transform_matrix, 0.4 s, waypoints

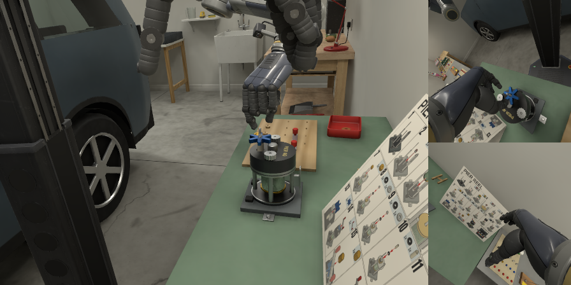R 369 -393 1248, 0 0 -100, 100 0 0, 96, tips 15 -12 123, 21 106 124, 4 106 125, -13 107 122, -28 104 102. L 418 -19 1048, 0 -2 -100, 73 68 -1, 17, tips 16 -24 124, 16 -69 126, 6 -43 73, -10 -40 63, -21 -39 58. Base. Camera 387 -644 1288, -11 90 -42, 99 8 -8
right matrix: 0.000 1.000 -0.003 0.369 1.000 0.000 0.002 -0.393 0.002 -0.003 -1.000 1.248; gripper: 0.096; thumb: 0.015 -0.012 0.123; index: 0.021 0.106 0.124; middle: 0.004 0.106 0.125; ring: -0.013 0.107 0.122; little: -0.028 0.104 0.102
left matrix: -0.680 0.733 0.003 0.418 0.733 0.680 -0.017 -0.019 -0.014 -0.010 -1.000 1.048; gripper: 0.017; thumb: 0.016 -0.024 0.124; index: 0.016 -0.069 0.126; middle: 0.006 -0.043 0.073; ring: -0.010 -0.040 0.063; little: -0.021 -0.039 0.058
base: 0.000 0.000 0.000

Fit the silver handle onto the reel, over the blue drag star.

left matrix: -0.680 0.733 0.003 0.417 0.733 0.680 -0.017 -0.019 -0.014 -0.009 -1.000 1.048; gripper: 0.046; thumb: 0.015 -0.003 0.126; index: 0.019 -0.093 0.127; middle: 0.005 -0.058 0.109; ring: -0.010 -0.040 0.065
